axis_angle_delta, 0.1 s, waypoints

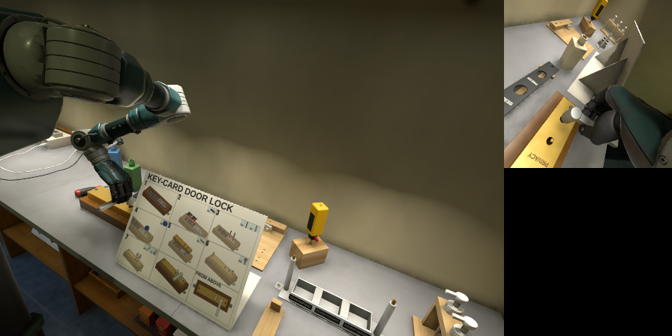R 359 -13 126, -2 -2 -100, -33 -94 3, 12, tips 15 33 125, 22 60 125, 4 59 124, -12 59 121, -28 57 109. Base. Camera -351 -462 637, 91 1 -42, 6 -99 11

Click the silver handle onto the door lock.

position: 0.1 0.0 -0.5; gripper: 0.0; thumb: -0.1 3.0 -1.3; index: -0.1 -1.5 -0.6; middle: 0.2 -1.3 -0.7; ring: 0.0 -0.2 -0.1; little: 0.0 -0.1 0.0
base: 0.0 0.1 0.0
